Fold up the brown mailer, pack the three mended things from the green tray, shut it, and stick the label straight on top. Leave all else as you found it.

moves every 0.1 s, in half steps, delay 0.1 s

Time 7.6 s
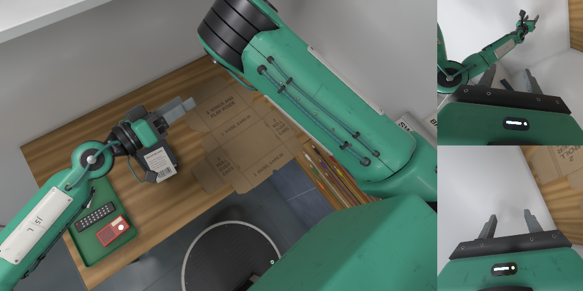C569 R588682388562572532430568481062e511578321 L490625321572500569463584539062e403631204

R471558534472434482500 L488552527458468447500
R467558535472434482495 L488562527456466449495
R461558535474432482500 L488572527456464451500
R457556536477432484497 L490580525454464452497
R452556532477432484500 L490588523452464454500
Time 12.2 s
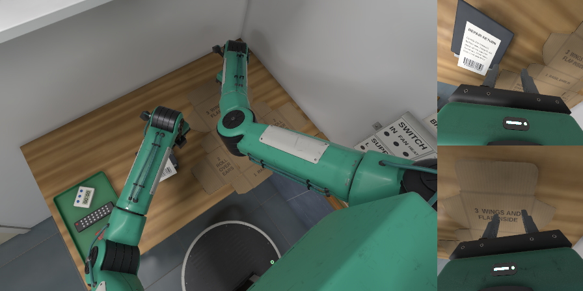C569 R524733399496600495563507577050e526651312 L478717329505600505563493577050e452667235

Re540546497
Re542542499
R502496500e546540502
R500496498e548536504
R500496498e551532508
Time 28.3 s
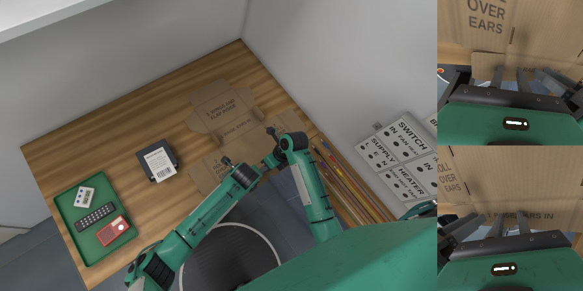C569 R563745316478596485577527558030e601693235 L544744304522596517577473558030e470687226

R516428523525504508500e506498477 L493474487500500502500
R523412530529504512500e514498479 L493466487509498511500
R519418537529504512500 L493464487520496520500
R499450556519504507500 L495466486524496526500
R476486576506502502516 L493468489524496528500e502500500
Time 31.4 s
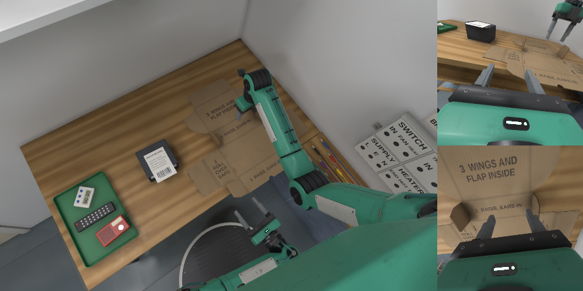C569 R544728368501600499580500560069e581685285 L539735282440514579580500560070e493693205

hold
R537492481498502504497 L494492502485502487500
R575488462496502506495 L491488507470504476497
R593490454497502508500 L489486509466504471500
R589490455497502508500 L491486509468504471497
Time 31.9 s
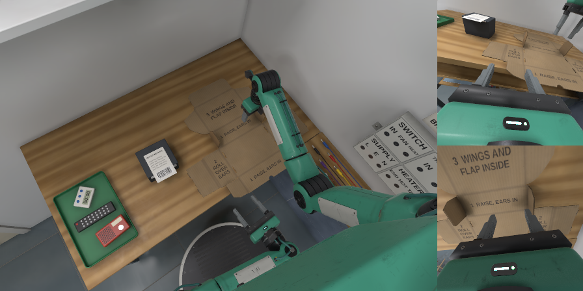C569 R554727364498600497581503559064e590689278 L538734283444532577581499559067e487693202

R589494457495502506500 L489486511468506471500e463500493
R587498457495502506495 L487490513468506471500e464500499
R587504457495502508500 L487492515468506471500e472500502
R589508457495502508497 L489494515468506471497e478498502
R589514455495504506500 L489498513468504471500e480498506
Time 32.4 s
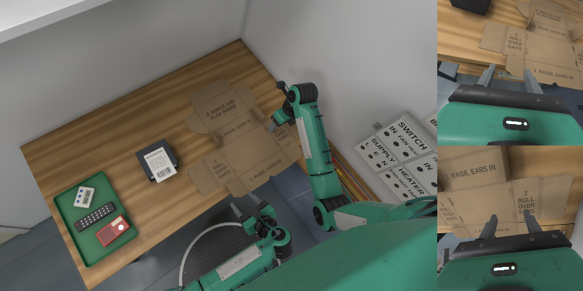C569 R578727352490599493581513557056e605692266 L535731287462568563583494556061e478693201

R584520453495504506500 L489500515468504471500e483498511
R570536450495502508500 L489502515468506471500e483498515
R556544453496502506500 L491504517468506471496e485496517
R531532467 L491506515467506469500e488496521
R509510487500500500497 L493506515469506468500
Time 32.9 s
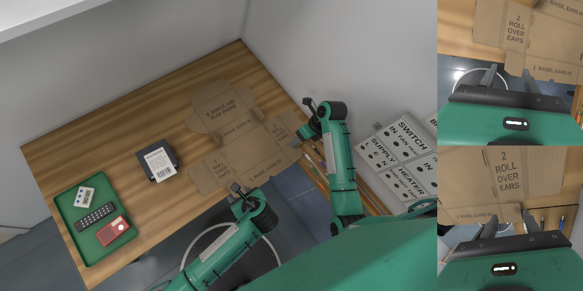C569 R597735340483598489582520554056e614692254 L533732292487591540583488554057e474692205

L491506515469506468500
L491506515469506468497
L493506515474506474500
R500502496 L495508512480506482500
R500524496 L496530506489502491500
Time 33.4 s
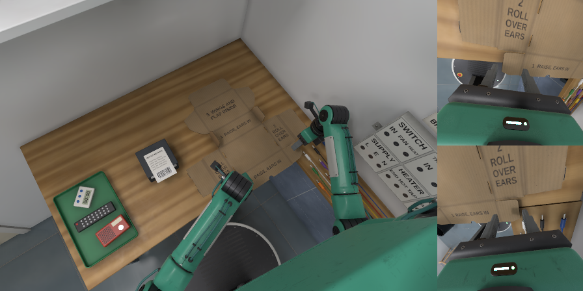C569 R598736340483598489582520554053e614692253 L531734297515598514582480554054e473691211

R498548496 L500550500498500496500
R496550496 L502550498
R496536496 L500538498
R498518498500500500500 L500520498
L500506498
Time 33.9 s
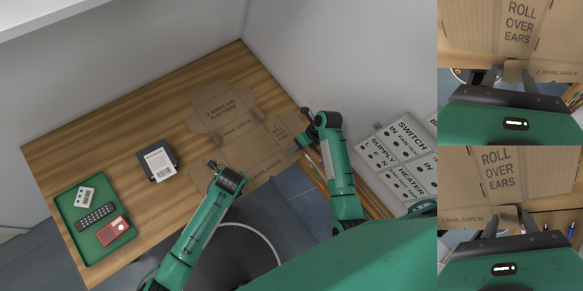C569 R597746340483598489582520554053e613692253 L531745298518598511581479554054e474692211

hold
hold
R492504495 L506502504
R485502493 L511504507
R481502489 L515502509
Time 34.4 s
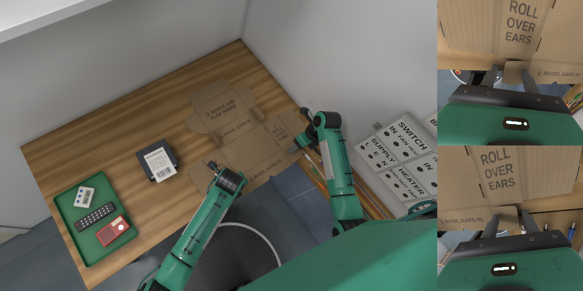C569 R597746339484598489582519554054e613693253 L531745298517598511581480554055e475692212

R483498489498500504500 L517498509502500498497
R487486491497500508500 L515488509505500494500e496500504
R489474491493500513496 L508474505509500489497
R485468489491500513500 L513466507511502485500
R476468482491498513492 L521466508509500485493
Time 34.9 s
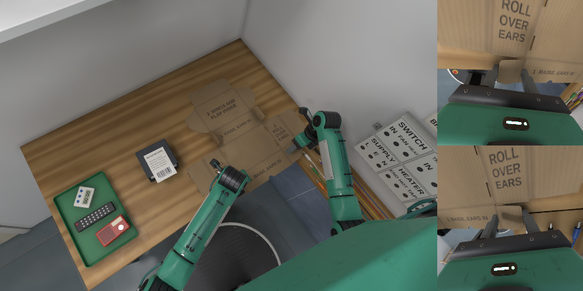C569 R594743338479597486581525553050e612693253 L534742300521597514581475554051e475692212

R464466473493500513500e475502494 L532466520507500489500
R451464466495500510491e466504483 L547464530505500492491
R445470462496500506500e468504477 L553470534504500494500
R445482460498500502494e470502472 L553480534502500498494
R447506462 L551504532
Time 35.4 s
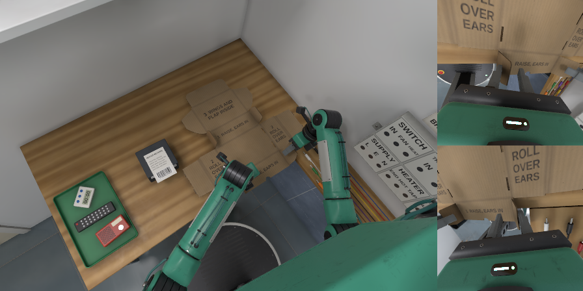C569 R583735331471594482578534552030e605694247 L545734307528594518578466552030e482691219

R453528468 L546528528
R466546475504500494500 L534548519496500506500
R479552484507500487500 L519552511493500511500
R489534493505500492500 L508534503495500508500
R498512496
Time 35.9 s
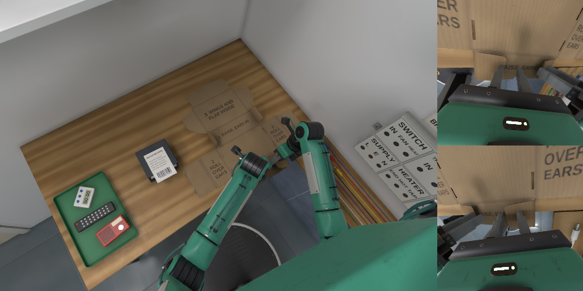C569 R574744324477596484580528553030e601693241 L554743313523596515580472553030e491688227

hold
hold
R489504489 L489508489
R480504482 L480508480
R474504474 L472508474
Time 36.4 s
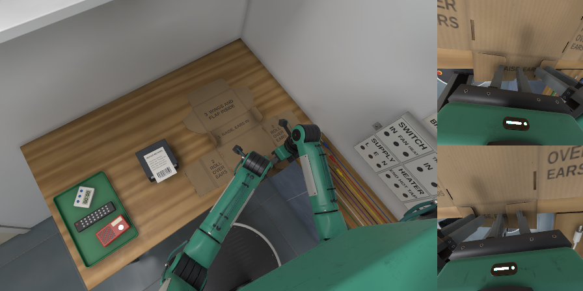C569 R573745324478596485580527553030e601693240 L553743313522596515580473553029e490689225

R472502472 L470508472
R470502474 L470510472
R472504474 L472510474
R474504476 L474510474
R476496478500500502500 L474506474
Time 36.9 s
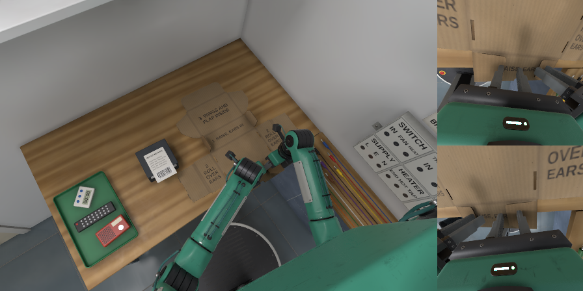C569 R566745318478596486580526553030e598693235 L547743307523596515580473553029e485691219

R488466495513502507500e490496473 L476496476e474504480
R503430514525506510500 L480482480502500502500e477502484
R514412523531506510500 L487470483511498509500e484502481
R512416529529506510500 L489466483520496518500
R498450552519504507500 L489466485526494524500
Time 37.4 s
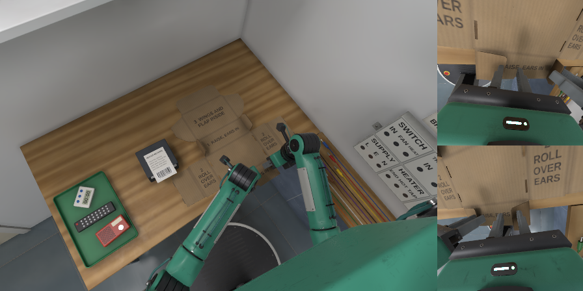C569 R565731320472596504581522555030e598692228 L542739302518596520581474553030e480692213

R480484578508500503516 L489468487528494526500
R471502589 L487470487528496526500
R469504589498500500524 L487468485528496526504
R467502585498500496500 L490470479528494528500
R465500583497500490508e466496595 L492472475528494528508e495502482
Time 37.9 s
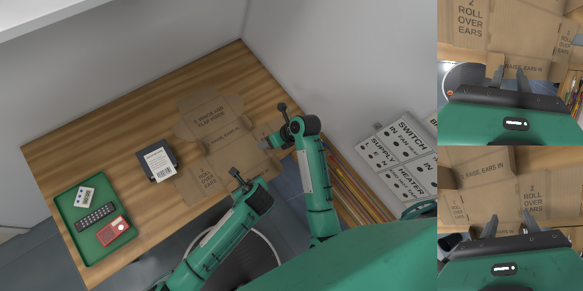C569 R560728342470595508581521555062e593693250 L539730299494589545584481550034e479693206

R460500579494500478500 L492474473528496526500
R454500580491500469500 L490478471528496526507
R452500580489500463500 L491486469528494526500
R456498574489500465500 L495492464528494526506
R473496544494500478500 L497498462528496526500
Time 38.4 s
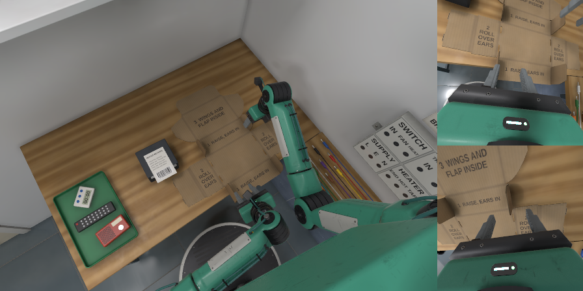C569 R548728365495600500584504555070e581687281 L537725291471570565586488550052e478693200

L499504462530496528506e501500488
L501510464530494528500e505500494
L500516470528494526506e512502497
L496526480528496526500e516502503
R498500500 L495532488528496526506e521500510
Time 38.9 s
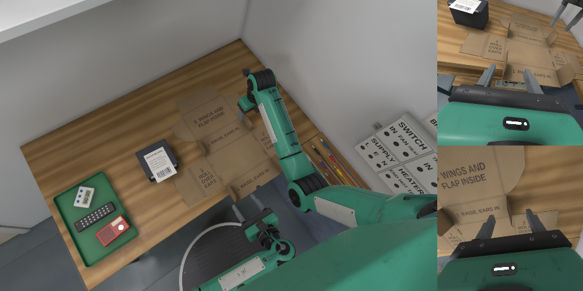C569 R547728368501600499584500554070e580686283 L537728282454541579585496552064e481694198

L495534492528496524500
L498530494528496522500
L500518494517496515500
hold
L498500498500500500500
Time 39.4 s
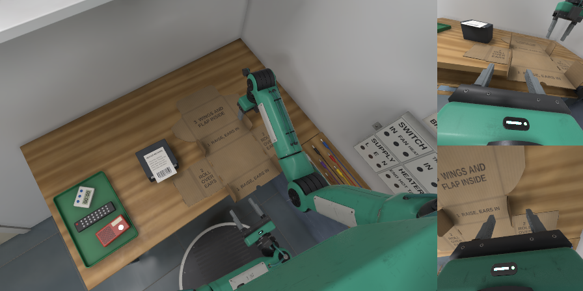C569 R546728368501600499584500554070e580685283 L536735281446514583584500555070e487693200

hold
hold
hold
R498516498487500491500 L485504517
R494534500472500482500 L471508538
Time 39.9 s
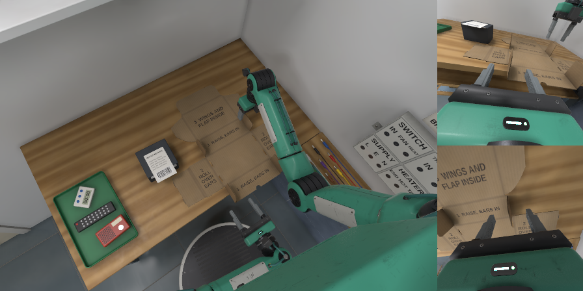C569 R546729368501600498584500554070e579684285 L536735282446514583584500554070e486693201

R490542505466500479500 L462510549
R490542505468500479500 L464510547
R494540500468500479500 L478506526500498500500
R496536498470498480460 L494500504500498500460
R498520496483498487460 L502498496500500500460
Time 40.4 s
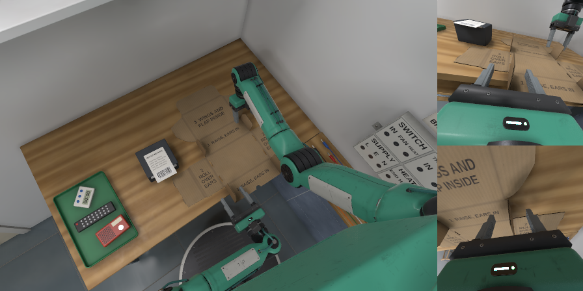C569 R545740370521592468584500554070e570670306 L528738292445514583583500555070e484693205

R500504496494500496460 L500498496500500500460
R500500494500500500460 L500498496500500500460
R500498496502500500471 L500498496500500500470
L500500498
R500498498 L500500500498500500500
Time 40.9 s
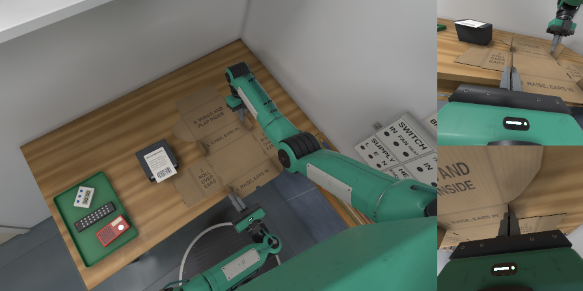C569 R545742369524590463584500555002e569668308 L528737292446514583584500555002e483693205

R502492498511500507500 L494494504483500489500e482500501
R504484494521500516500 L491486511466500479500
R507480489532502521500 L487484515453500470500
R511476485540502525500 L485484517447498464500e473500494
R513476483544500528500 L484486519443498463500e481498508
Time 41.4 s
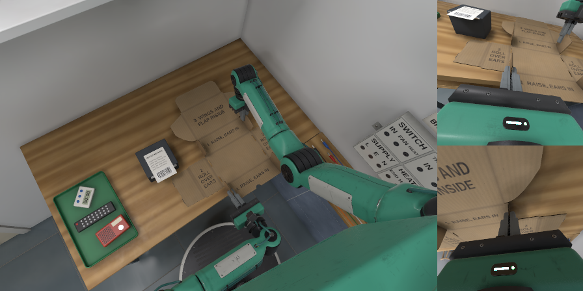C569 R545739368513597480584500554002e577682291 L526735295451545575584501554002e476693203

R513474483549500532500 L484488521443498463500e491496519
R514476481551500534500 L488494521443498463500e504496530
R518478476551498534500 L493498515441496463500e513496537
R520482472549496532500 L495502512443496463500e520496545
R520482470549496532500 L495506510443496463500e520494551
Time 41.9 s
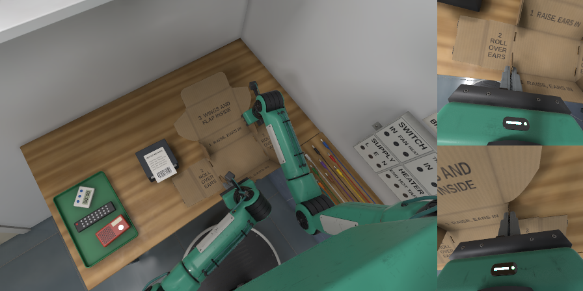C569 R549734363483595526584500555002e591693258 L523733300476590536583500555002e477692211

R520488470549496532500 L497508508445498464500
R520490470547496532500 L497510508449498466500
R521496468547496530500 L498512504458496471500
R523502468542498529500 L500512502466496477500
R522512470532498521500e566484448 L498516502479498486500
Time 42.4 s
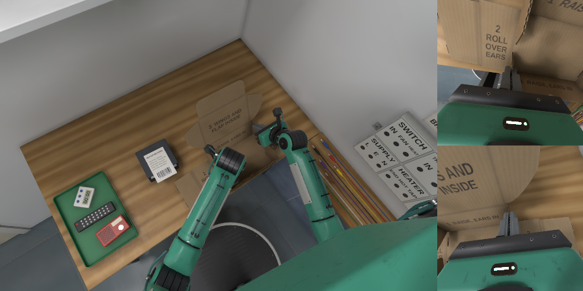C569 R554732355458567561582500557002e608692231 L522736303506599491582500557002e483690223

R518520472519498512500 L493516507489500493500
R514524475511498507500 L495516506
R510526477506498505500 L494516504
R505518484509498507500 L496512502
R501510490513498511500 L498508500504498504524
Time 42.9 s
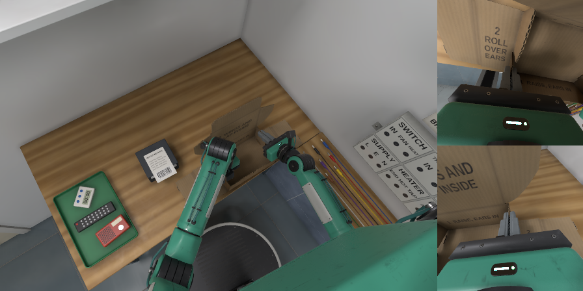C569 R558733350449545574582500557002e624688227 L522737304513597481582500557002e483688227

R498506496507498507500
hold
hold
L498492496504500502500
L494462496511498493500
